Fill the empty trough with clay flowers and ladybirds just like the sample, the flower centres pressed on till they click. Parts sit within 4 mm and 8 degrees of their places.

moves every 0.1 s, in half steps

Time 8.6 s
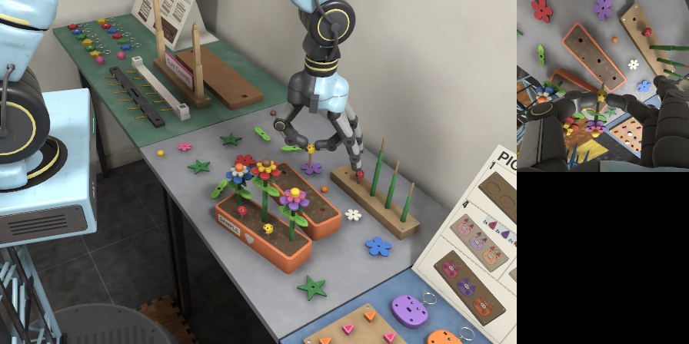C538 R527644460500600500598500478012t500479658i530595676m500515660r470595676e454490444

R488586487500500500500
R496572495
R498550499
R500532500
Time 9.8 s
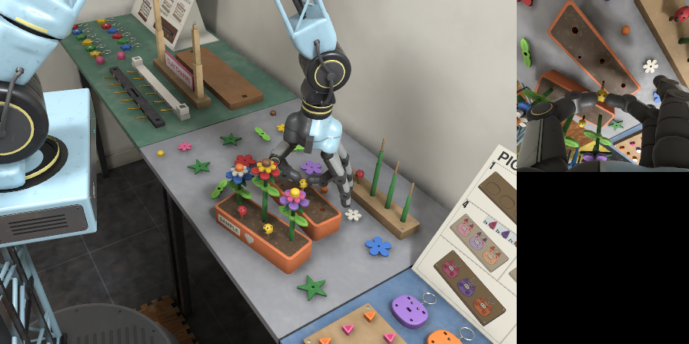C538 R524665457495600499597505478012t500479658i530594677m500515660r470594677e468500448

R502512499
R500512500
R500512500
R500510500
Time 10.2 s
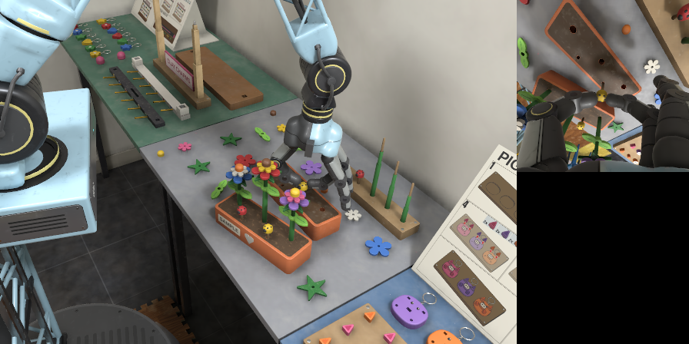C538 R524667457495600499597505478012t500479658i530594677m500515660r470594677e470501448

R500510500
R498508501
R500508500
hold
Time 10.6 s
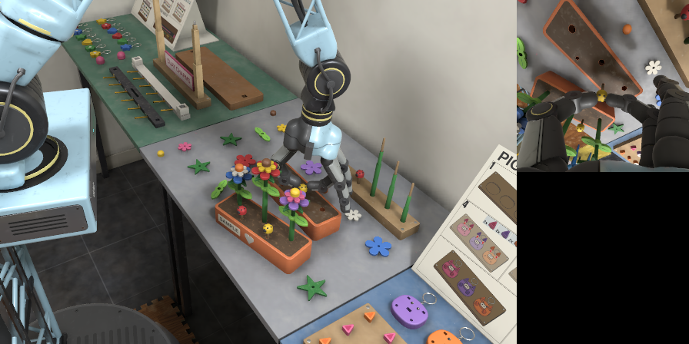C538 R524669457495600499597505478012t500479658i530594677m500515660r470594677e471502448

hold
hold
R500512500
R500524500
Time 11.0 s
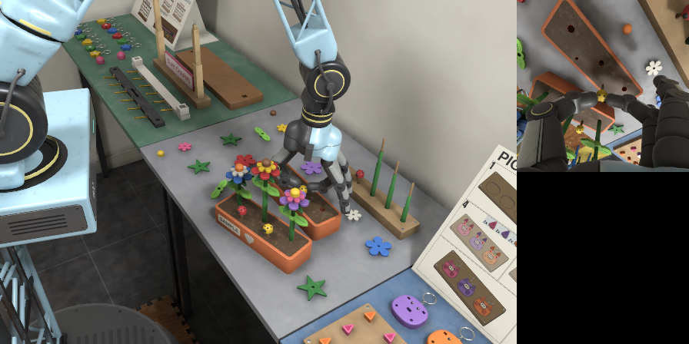C538 R524670457495600499597505478012t500479658i530594677m500515660r470594677e471502448

R500526500
R499522498t500504498m500494498
R499514498t500501499m500498499
R500508500t500499500m500501500
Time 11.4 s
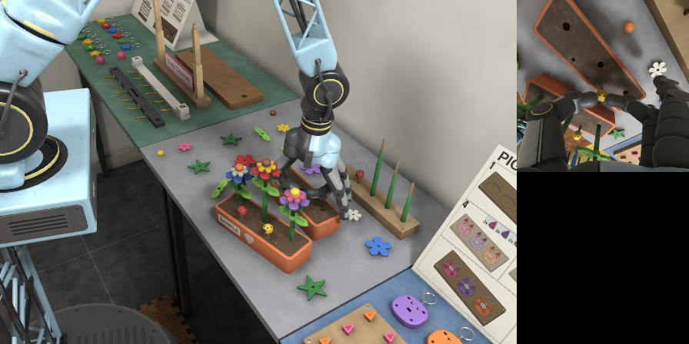C538 R524674457495600499597505478012t500479658i530594677m500515660r470594677e474505449

hold
Rt500498500m500502500
Rt500497500i500513493m500505500r500513493
Rt500496500i500517491m500507500r500517491
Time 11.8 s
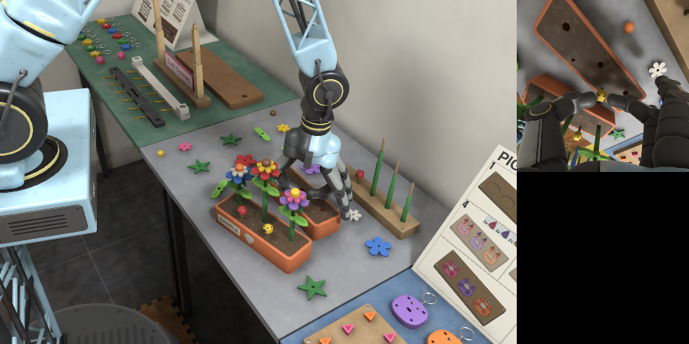C538 R524674457495600499597505478016t500478658i530597675m500517660r470597675e474505449

Ri500517490r500517490
R500500500i500516489r500516489
R500498500i500514490r500514490
R500494500i500510492r500510492
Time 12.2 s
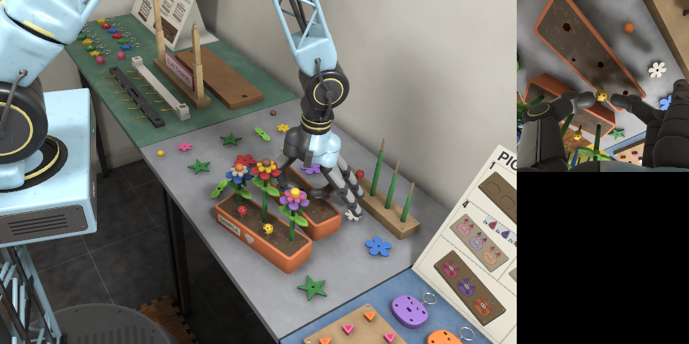C538 R524673457495600499597505478024t500475658i530622660m500522660r470622660e474505449

R500488500i500505495r500505495
R500476500i500503497r500503497
R500456500t500501500i500503497r500503497
R500436500i500503497r500503497
